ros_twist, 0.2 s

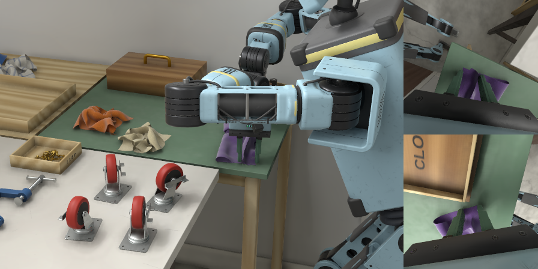R 371 -141 876, 0 0 -100, -95 -30 0, 31. L 315 69 877, 1 0 -100, 96 29 1, 36. Base. Camera -161 1634 1748, 33 -84 -44, -93 -37 1

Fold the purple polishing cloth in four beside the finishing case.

right_twist: {linear: {x: 0.014, y: 0.006, z: 0.120}, angular: {x: 0.00, y: 0.00, z: 0.00}}
right_gripper: {position: 0.042}
left_twist: {linear: {x: 0.014, y: 0.006, z: 0.120}, angular: {x: 0.00, y: 0.00, z: 0.00}}
left_gripper: {position: 0.046}
cmd_vel: {linear: {x: 0.000, y: 0.000}, angular: {z: 0.00}}
